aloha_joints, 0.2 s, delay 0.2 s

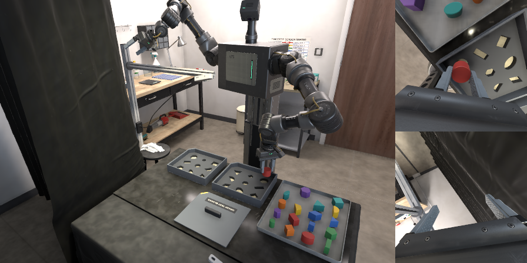R joints 161 32 -147 121 -81 -12 -130, 528 -472 657, 60 -62 -50, 80 44 41, 110. L joints 60 53 -105 130 -69 -39 42, 279 313 97, 0 0 -100, 87 -50 0, 40. Torso joints 858. Base. Camera 1201 874 815, -58 -69 -43, -75 66 -4
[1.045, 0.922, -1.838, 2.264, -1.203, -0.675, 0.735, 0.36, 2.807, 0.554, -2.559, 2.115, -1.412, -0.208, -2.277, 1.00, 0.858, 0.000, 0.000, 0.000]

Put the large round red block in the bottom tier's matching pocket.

[0.980, 0.872, -1.853, 2.169, -1.119, -0.716, 0.652, 0.28, 2.805, 0.556, -2.561, 2.115, -1.410, -0.211, -2.277, 1.00, 0.859, 0.000, 0.000, 0.000]
